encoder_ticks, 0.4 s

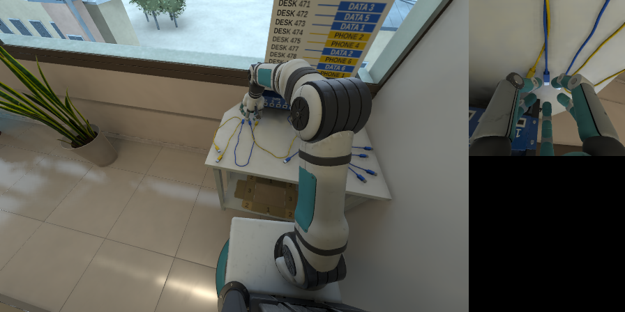R joints -15 28 85 -1 53 -32, 684 168 69, 22 4 -97, 65 74 18, 38, tips 0 -27 147, 25 -8 147, 16 22 147, -16 22 147, -26 -8 147. Torso joints 479. Base. Camera 15 194 616, 58 5 -81, 9 -100 0
1873,2369,3017,2035,2655,1684,38,0,-27,147,25,-8,147,16,22,147,-16,22,147,-26,-8,147,479,0,0,2048

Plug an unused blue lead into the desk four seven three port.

1872,2388,3045,2036,2609,1679,38,0,-27,147,25,-8,147,16,22,147,-16,22,147,-26,-8,147,479,0,0,2048
